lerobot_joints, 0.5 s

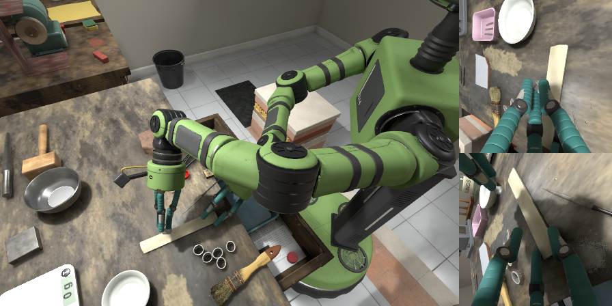R joints 67 -21 -87 72 -154 52 81, 450 353 24, 49 67 -56, 54 -74 -41, 38. L joints 107 39 -122 74 -103 101 100, 538 425 69, -11 66 -74, 91 -23 -34, 10. Torso joints 592. Camera 345 598 607, 15 -61 -78, -96 -28 3
{"right_j1.pos": 67.3, "right_j2.pos": -20.8, "right_j3.pos": -87.3, "right_j4.pos": 72.2, "right_j5.pos": -153.7, "right_j6.pos": 51.8, "right_j7.pos": 81.0, "right_grip.pos": 37, "left_j1.pos": 106.7, "left_j2.pos": 38.7, "left_j3.pos": -121.8, "left_j4.pos": 74.4, "left_j5.pos": -103.5, "left_j6.pos": 101.4, "left_j7.pos": 99.9, "left_grip.pos": 10, "t1.pos": 592.2}

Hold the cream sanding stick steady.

{"right_j1.pos": 67.3, "right_j2.pos": -20.9, "right_j3.pos": -87.4, "right_j4.pos": 72.0, "right_j5.pos": -153.6, "right_j6.pos": 51.7, "right_j7.pos": 80.9, "right_grip.pos": 34, "left_j1.pos": 104.3, "left_j2.pos": 38.6, "left_j3.pos": -122.0, "left_j4.pos": 74.6, "left_j5.pos": -104.2, "left_j6.pos": 99.7, "left_j7.pos": 101.6, "left_grip.pos": 7, "t1.pos": 592.2}
